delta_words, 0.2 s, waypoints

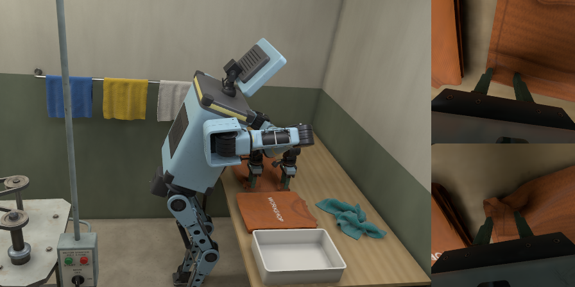R 313 1152 1742, -1 100 0, -16 0 99, 46. L 490 1153 1761, 1 100 -1, -15 2 99, 45. Base. Camera 1981, 5 47 88, 99 -11 0

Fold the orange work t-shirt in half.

R down 1 L down 3 B500500500
